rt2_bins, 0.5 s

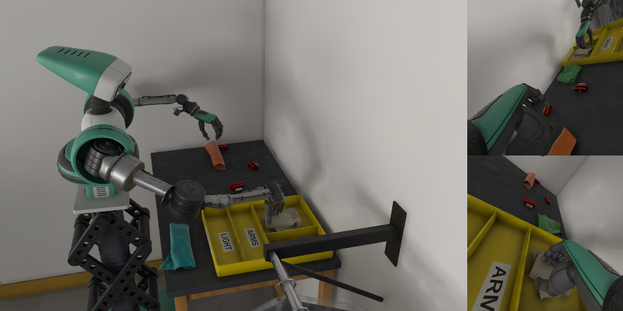R 583 -141 55, 2 7 -100, 31 95 7, 33, tips 15 23 124, 21 71 125, 4 71 125, -12 72 121, -27 73 109. L 445 356 185, 21 -14 -97, -80 54 -26, 34, tips 15 -22 124, 21 -71 125, 4 -72 125, -13 -72 122, -28 -74 109. Base. Camera 190 -1494 1069, 17 87 -47, 98 -20 -3

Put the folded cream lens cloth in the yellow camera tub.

0 127 127 112 142 122 128 167 128 128 128 128 128 128 128 128 128 128 128 128 128 128 128 128 128 128 128 128 128 163 128 128 128 128 128 128 128 128 128 128 128 128 128 128 128 128 128 128
